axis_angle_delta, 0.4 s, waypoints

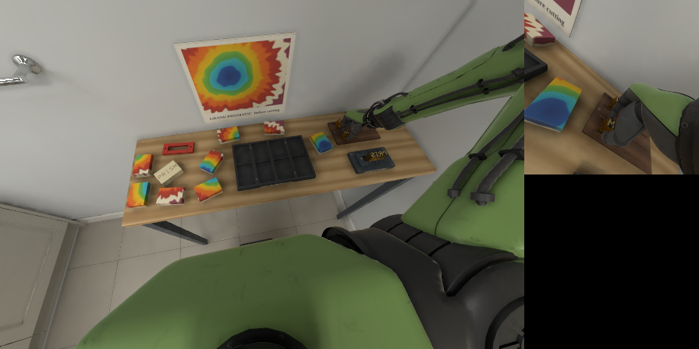R 507 -432 41, -1 -9 -100, 100 -1 -1, 18, tips 15 24 125, 16 69 126, 6 44 74, -10 40 66. Base. Head -11 63. Camera 112 -12 585, 45 -9 -89, -19 -98 0

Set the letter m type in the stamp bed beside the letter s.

position: 0.0 0.0 0.0; rotation: 0.63 -0.78 0.04 0.9; gripper: 0.7; thumb: 0.0 0.8 0.0; index: 0.0 -0.8 0.0; middle: 0.0 0.0 0.0; ring: 0.0 0.0 0.0
base: 0.0 0.0 0.0
